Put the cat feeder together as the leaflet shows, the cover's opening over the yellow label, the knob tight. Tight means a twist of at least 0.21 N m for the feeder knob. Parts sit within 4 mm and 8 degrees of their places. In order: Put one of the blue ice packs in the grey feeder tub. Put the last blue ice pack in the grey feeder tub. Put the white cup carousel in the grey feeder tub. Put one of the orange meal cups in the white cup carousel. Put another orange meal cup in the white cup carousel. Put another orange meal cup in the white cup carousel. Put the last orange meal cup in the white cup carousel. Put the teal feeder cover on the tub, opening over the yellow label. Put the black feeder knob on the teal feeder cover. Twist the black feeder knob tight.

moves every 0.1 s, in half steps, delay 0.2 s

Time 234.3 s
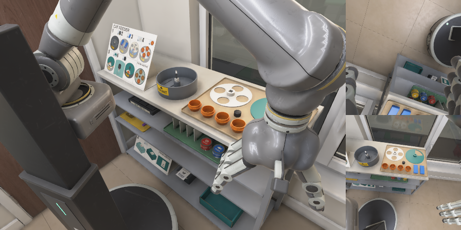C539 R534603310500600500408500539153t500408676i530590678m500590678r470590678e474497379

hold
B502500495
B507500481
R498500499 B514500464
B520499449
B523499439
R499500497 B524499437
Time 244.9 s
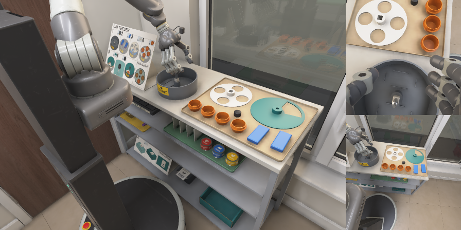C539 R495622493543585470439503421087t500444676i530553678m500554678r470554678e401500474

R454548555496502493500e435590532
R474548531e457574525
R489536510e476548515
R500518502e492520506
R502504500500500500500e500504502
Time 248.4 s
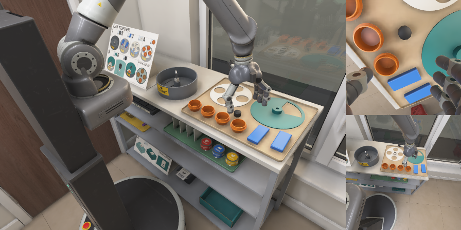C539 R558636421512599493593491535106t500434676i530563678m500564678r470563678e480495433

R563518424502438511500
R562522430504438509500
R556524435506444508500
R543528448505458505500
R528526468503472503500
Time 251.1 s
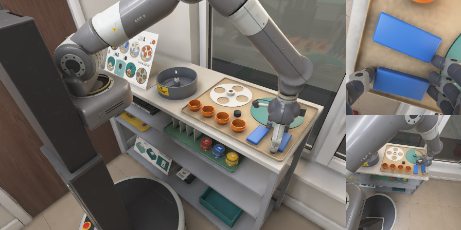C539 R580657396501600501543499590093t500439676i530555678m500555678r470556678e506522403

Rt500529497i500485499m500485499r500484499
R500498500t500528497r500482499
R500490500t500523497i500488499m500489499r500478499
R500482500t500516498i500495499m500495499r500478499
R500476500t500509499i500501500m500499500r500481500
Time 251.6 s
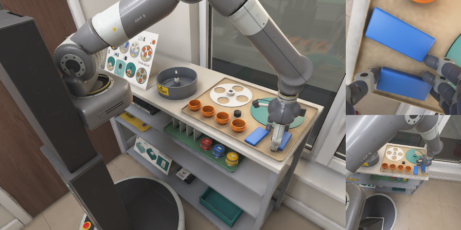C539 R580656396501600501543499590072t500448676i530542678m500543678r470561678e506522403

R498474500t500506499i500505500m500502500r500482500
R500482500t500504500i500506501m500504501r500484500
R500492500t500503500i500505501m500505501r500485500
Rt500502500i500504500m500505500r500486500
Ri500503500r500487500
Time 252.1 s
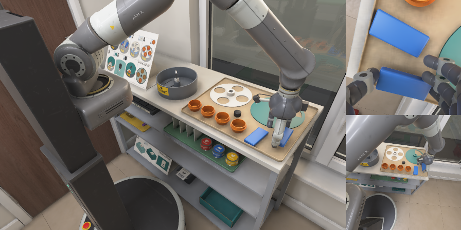C539 R580651396501600501543499590075t500446676i530543678m500544678r470560678e505518403

R497498503t500503500m500501500r500489500
R486486515t500503500i500502500
R472474530
R457470552500502500500
R443472569
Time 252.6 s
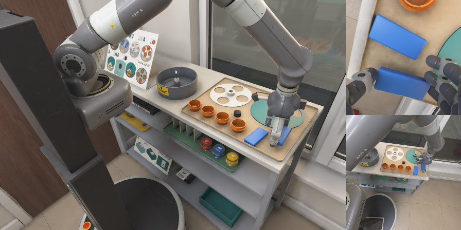C539 R578649398501600501543499590082t500443676i530547678m500548678r470558678e504517404

R435476575500502500500t500504500r500491500
R433480577
R435482577500502502500
R434484579500502502500e460464548
R434486579500502502500e458466546
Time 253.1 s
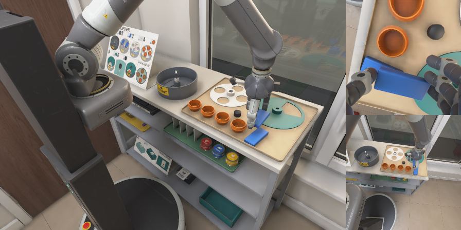C539 R562643417501600501545499589082t500442676i530547678m500548678r470557678e494503413

R434486579500502500500e459470542
R433486577502502500500e458472539
R432488579501502502500e458476537
R434490579500502502500e461478536
R434490579500502502500t500504500e461480536
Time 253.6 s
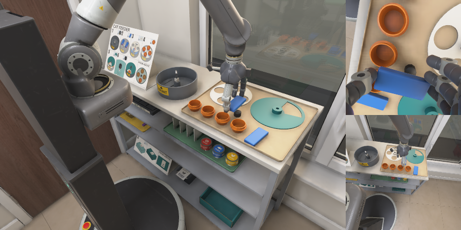C539 R543639438501600501547498588082t500442676i530547678m500548678r470557678e482494425

R433490577500502502500
R432490579500502500500
R434490579500502500500
R432492579
R434492579501502502500
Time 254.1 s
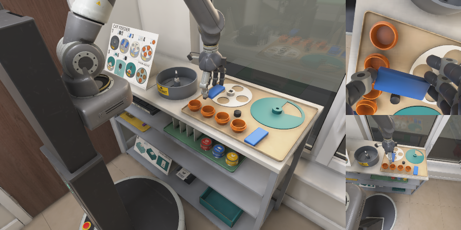C539 R525636460501600501549499587082t500442676i530547678m500548678r470557678e470488435

R432492579
R432494579500502500500
R432496579500502500500
R435496575500502500500
R442498571
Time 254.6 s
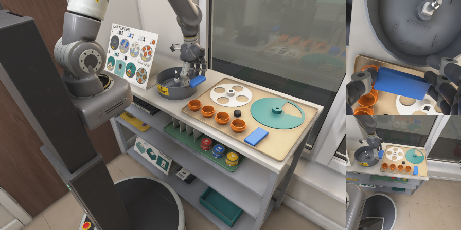C539 R506634482501600501551499586082t500442676i530547678m500548678r470557678e459486445

R454502555502502500500
R467504537
R483504519
hold
hold
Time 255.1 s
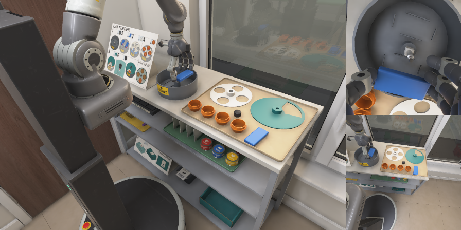C539 R493635497501600501552499585082t500442676i530547678m500548678r470557678e452487452

hold
R499520498499498498500
R497542495497498495500
R499556498
R500560498
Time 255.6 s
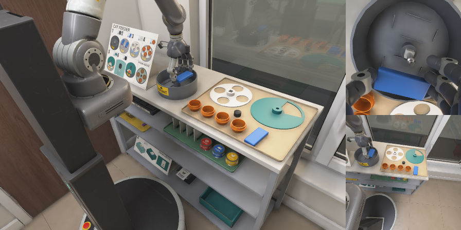C539 R492638497502600500551499586082t500442676i530547678m500548678r470557678e452488454

R502552499
R500540500
R500528500
R500522500t500503500r500494500
R500512500t500501500r500498500
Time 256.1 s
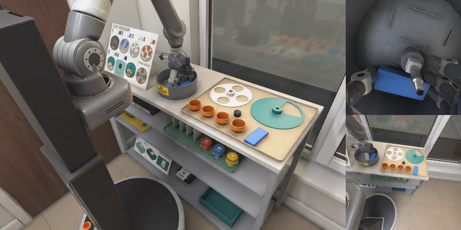C539 R492652497503600500551499586082t500442676i530547678m500548678r470557678e457496462

Rt500499500i500501500m500501500r500501500
Rt500498500i500503500m500503500r500502500
Rt500497500i500504500m500504500r500503500
Rt500495500i500505500m500505500r500504500
Rt500493500i500512500m500512500r500506500
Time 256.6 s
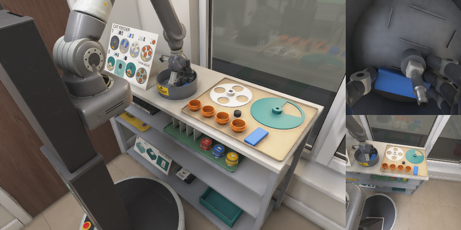C539 R492654497503600500551499586084t500441676i530548678m500548678r470559678e458498463

Rt500497500r500503500
Rr500499500
hold
hold
hold
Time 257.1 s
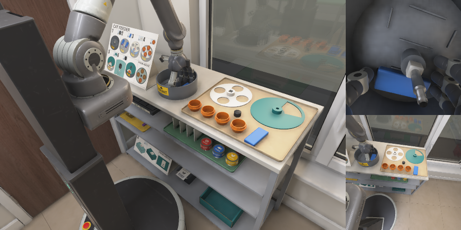C539 R493654497503600500551499586102t500436676i530561678m500561678r470562678e458498463

R500474500
R500444498
R504420493
R510414484
R533438456
R554470427500502500500
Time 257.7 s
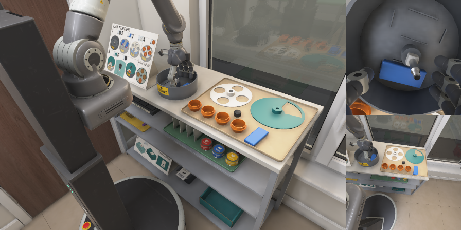C539 R493643496503600500551498586102t500436676i530561678m500561678r470562678e454491457

R566492411500504502500
R569500409
R566504413
R564504412500502500500
R564506410500504500500
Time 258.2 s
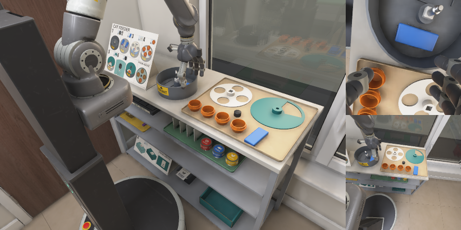C539 R507634477503600501552498585102t500436676i530561678m500561678r470562678e458485443

R564508410e538510470
R566510413500502500500
R566510413500502500500
R564512410
R564510412500502500500
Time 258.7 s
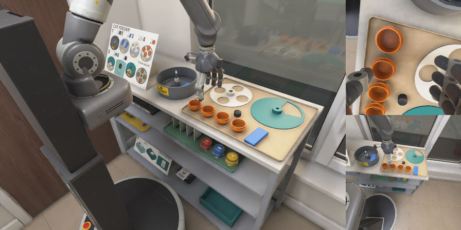C539 R525636453502600501554498584102t500436676i530561678m500561678r470562678e469487433

R564512412500504500500
R563514414
R563516414500502500500
R563516414
R561516414500502500500
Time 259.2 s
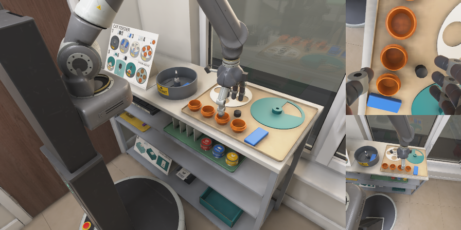C539 R543640429501600501556498583102t500436676i530561678m500561678r470562678e482493422

R558518419
R545518439499502498500
R530516460499502498500
R515508481
hold
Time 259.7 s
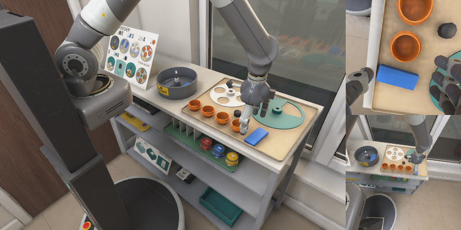C539 R559645407501600501557499582102t500436676i530561678m500561678r470562678e493502411

hold
hold
R500500500
R500502498
R500518500502502500500
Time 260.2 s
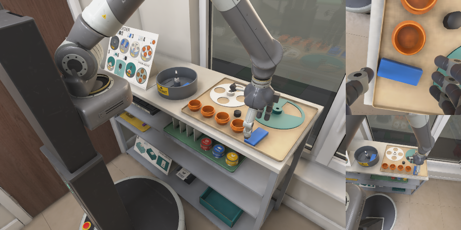C539 R561646405501600501557498582102t500436676i530561678m500561678r470562678e494503409

R500534502
R500538500
R501530502500500500500
R504516507
R514504511
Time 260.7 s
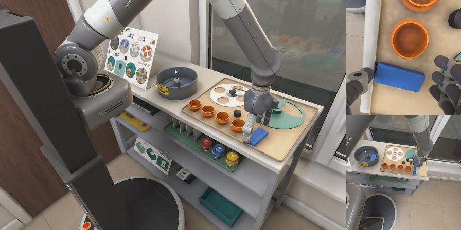C539 R561653405501600502558498581102t500436676i530561678m500561678r470562678e497507409

R517500514
R517500514
R515498514
R516498512
R508500508
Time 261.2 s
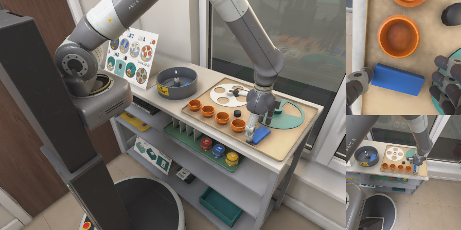C539 R565654408501600502558498581102t500436676i530561678m500561678r470562678e499510410

hold
hold
hold
R495504495500502500500
R492508490500504500500
R494512492
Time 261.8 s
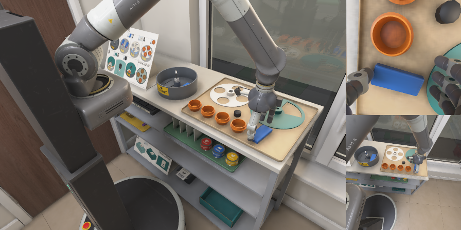C539 R566654409501600502558498581102t500436676i530561678m500561678r470562678e500511411

R497514497
hold
hold
hold
Rt500508500i500494500m500496500r500495500
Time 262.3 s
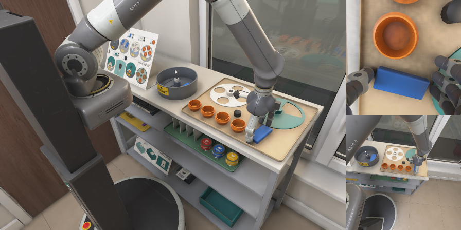C539 R565656408501600502560498580102t500436676i530561678m500561678r470562678e500512411

hold
Ri500494500m500496500
Rt500502500m500495500r500495500
Rt500496500i500499500m500500499r500499500
Rt500508500i500494500m500495500r500493500
Rt500522499i500488500m500490500r500487501
Rt500534495i500482499m500482499r500480499
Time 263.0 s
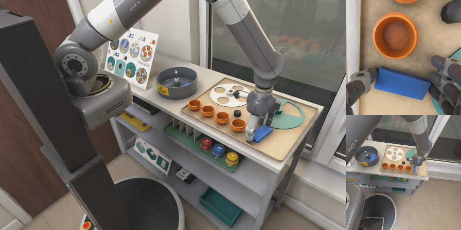C539 R565656408501600502560498580091t500441676i530555678m500556678r470560678e500512411

R500498500t500526497i500487499m500487499r500482500
R502490500t500520497i500490499m500490499r500476499
R502478500t500512498i500498500m500497500r500477500
R500470500t500506499i500503501m500501500r500480500
R498476500t500503499i500506501m500504500r500482500
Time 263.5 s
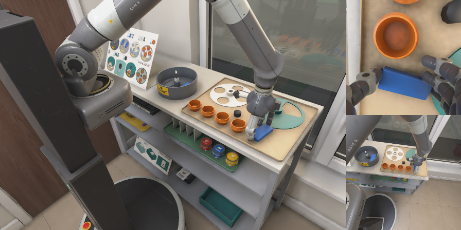C539 R565656408501600502560498580069t500451676i530537677m500543677r470564678e500511411

Rt500502500i500506501m500506501r500484500
Rt500502500i500505500r500485500
Rt500502500m500502500r500487500
Ri500503500
R500486502t500503500m500501500r500489500
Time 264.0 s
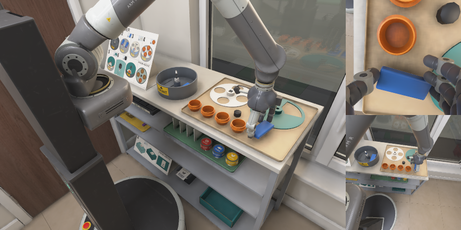C539 R565651408501600502560498580078t500446676i530542678m500547678r470561678e498509411

R497462503500504500500t500503500r500490500
R483446521500518500500
R462444549500540502500i500501500r500491500
R447450570500558502500e447454568
R441458576500564502500
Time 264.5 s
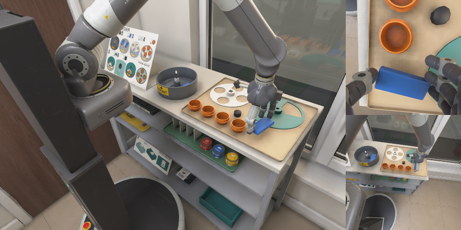C539 R564646408501600502562498578081t500444676i530545678m500548678r470559678e494504412

R438464578500566502500
R439468576499566504500
R438472578499564504500
R438474578500564502500
R437476578500566502500
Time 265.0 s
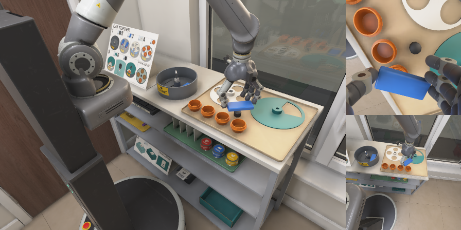C539 R549634428501600501595499532082t500444676i530546678m500548678r470559678e479492430

R437476576500566502500
R438478578500566502500
R438480578500566502500
R439482576500564502500
R439484576500564502500
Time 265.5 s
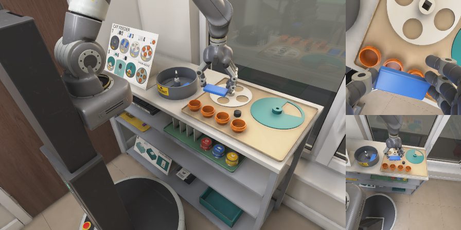C539 R530626451500600501593500464082t500444676i530546678m500548678r470559678e461486443

R440486578500566502500
R439488576498566501500
R439492576498564501500
R438494578500564500500
R439496576500566500500
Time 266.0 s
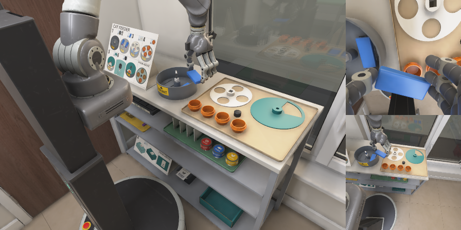C539 R513622472500600500553500415082t500444676i530546678m500548678r470559678e444485453

R437500576500566500500
R438506578500566500500
R440512578498566500500
R443526575498562500500
R445544567500556500500
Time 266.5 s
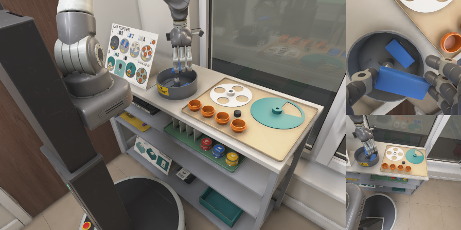C539 R496621494500600499493499400082t500444676i530546678m500548678r470559678e427488463

R459552550500542500500
R479548526502524500500
R494534509502510500500
R500516500
hold
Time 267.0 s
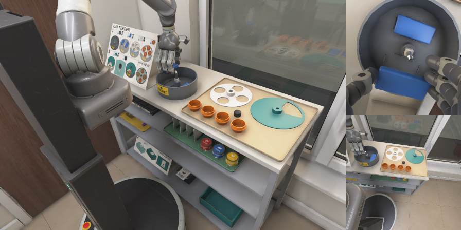C539 R483632509500600498450498414082t500443676i530546678m500548678r470559678e416500477

hold
hold
R500520498501498502500
R500542498501496502500
R502556499
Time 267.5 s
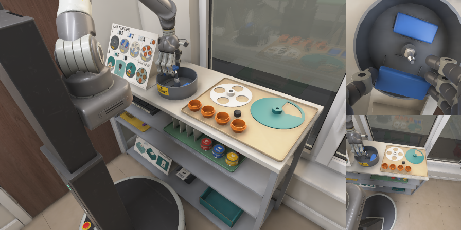C539 R483635510500600499449499414082t500443676i530546678m500548678r470559678e416501478

R502560500
R500550500
R500538500
R500528498
R500522498t500503500r500494500
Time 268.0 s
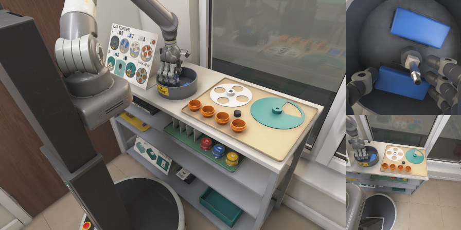C539 R484648509498600499450498413082t500443676i530546678m500548678r470559678e421509484

R500512500t500501500r500498500
Rt500499500i500501500m500501500r500501500
Rt500498500i500503500m500503500r500502500
Rt500497500i500504500m500504500r500503500
Rt500496500i500505500m500505500r500505500
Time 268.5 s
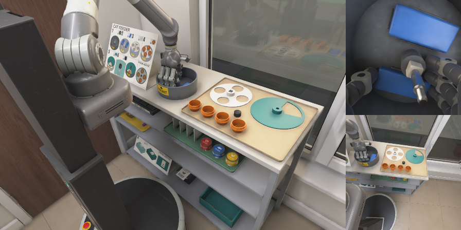C539 R484654509499600499450499413083t500442676i530546678m500549678r470560678e422512486

Rt500493500i500513500m500511500r500506500
Rt500496500m500509500r500502500
Rt500498500r500498500
Rr500496500
hold
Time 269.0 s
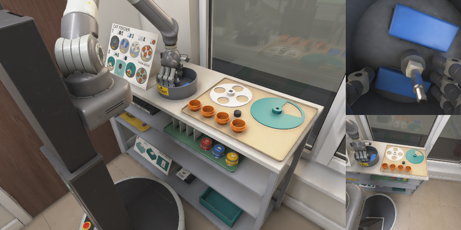C539 R484654509499600499450499413100t500437676i530559678m500559678r470565678e422512486

hold
R500474500
R500446500t500505500i500495500m500497500r500495500
R498420500t500512500i500487500m500489500r500487500
R503408497m500489500
R525414489498498500500t500509500i500488500m500489500r500488500
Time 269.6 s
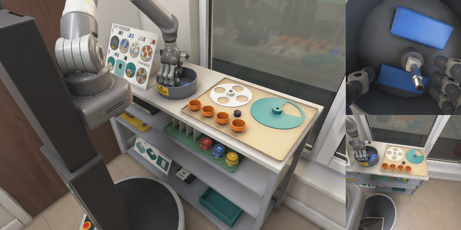C539 R484648509499600500450499413099t500438676i530560678m500560678r470561678e421508483

R548430478498496501500t500505500i500488500m500488500r500488500
R573460468498494501500t500507500i500489500m500488500r500488500
R592488460498494501500t500511500i500495500m500490500r500495500
R596508457498494501500t500511500i500496500r500495500
R596514457500494500500t500503500
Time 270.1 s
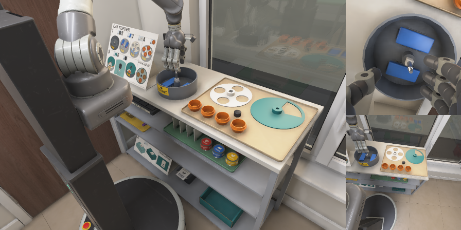C539 R493628505499600499453499412070t500450676i530541678m500543678r470542678e422498475

R595518455500494500500t500511498i500491499m500492499r500491499
R594522457500492500500t500503499i500499500m500498499r500499500
R594524458500492498500t500514497i500494499m500494498r500495499
R592528458500494498500t500499501i500503501m500503501r500503501
R590530458500494498500
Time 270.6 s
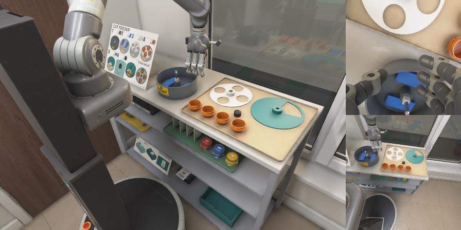C539 R520632493498600498459497409048t500462675i530534678m500533678r470534678e443505477

R590532460500494500500m500504501
R587532461500494500500r500501500
R581532464500494498500
R562530472
R540524481500498498500
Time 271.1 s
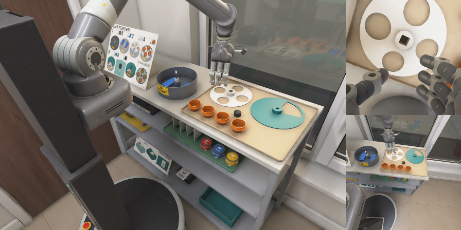C539 R545640482497600497464496407051t500462676i530536678m500536678r470536678e465516476

R518514492
hold
hold
hold
R500520502
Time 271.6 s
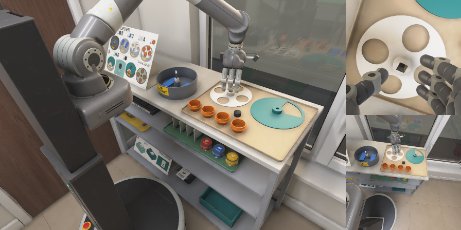C539 R555646477498600497467496406052t500462676i530536678m500537678r470536678e474523474

R500542502500502498500t500503500i500497500m500496500r500497500
R500546502t500506499i500496499m500496499r500497499
R500534500t500503500i500497500m500497500r500497500
R500516500t500508498i500495499m500496499r500496499
Rt500499500i500499500m500500501r500499500
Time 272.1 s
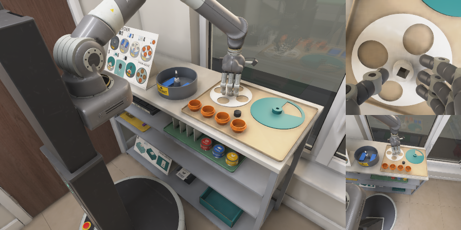C539 R555652478499600497466496406049t500463676i530535678m500535678r470535678e475526475

R500500502
Rt500502501i500497500m500497500r500497500
Ri500496501m500494500r500496501
Ri500496500
Rt500504500i500496500m500499500r500496500
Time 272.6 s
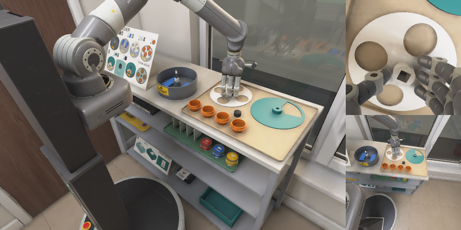C539 R555655478499600497466497406042t500467676i530531678m500531678r470531678e476528475

Rt500505499m500497499r500498499
Rt500516495i500492498m500491497r500493498
Rt500525490i500488496m500485495r500489496
R500492500t500522491i500490496
R500482500t500518493i500494498m500481495r500493498
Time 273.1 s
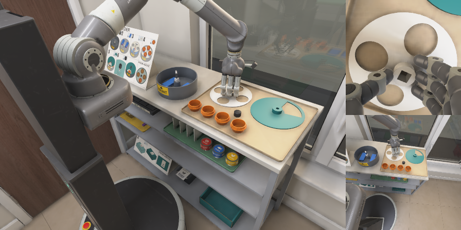C539 R555655478499600497466497406035t500472675i530523677m500530678r470525677e476528475

R500474498t500511497i500499501m500483497r500499501
R500472498t500507499i500502502m500483497r500502502
R500482500t500505499i500503502m500484497r500503502
R500494500t500503499i500504501m500487497r500504501
Rt500501499i500505501m500489497r500505501
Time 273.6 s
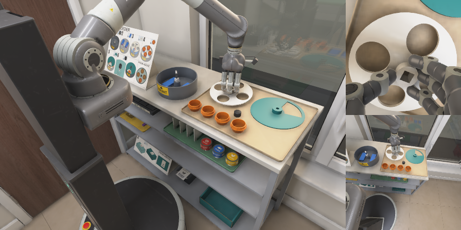C539 R555650478499600497466497406034t500476675i530517676m500533679r470518676e474525475

Rt500501500i500505501m500490498r500505501
R498494500t500499500i500504501m500491498r500504501
R493474503t500502500m500490498
R486450505t500504499i500501500m500490498r500501500
R464432512t500507499i500499500r500499500
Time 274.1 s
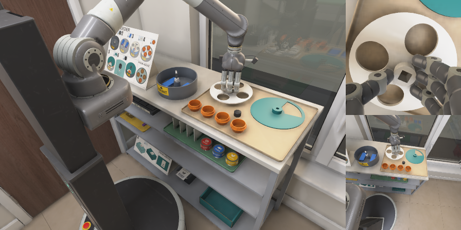C539 R555649478499600497466497406036t500472676i530522677m500531679r470524677e474524475

R439428523t500508498
R423436531i500498500r500498500
R412450535500502502500t500506498i500499500m500492498r500499500
R407462536t500504499i500501500r500501500
R403470537t500503499m500493498
